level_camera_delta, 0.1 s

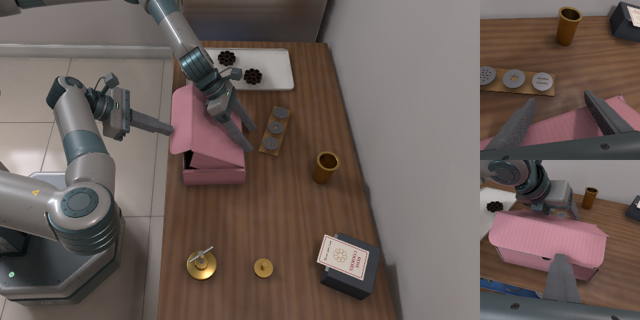R -143 810 597, 78 61 12, 16 0 -99, 0. L 84 881 635, 58 75 -31, -15 -27 -95, 89. Base. Camera 949, 5 85 53, 100 -6 0

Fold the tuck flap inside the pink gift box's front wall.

R523527501499500507501 L496503497500500498500 B500500500
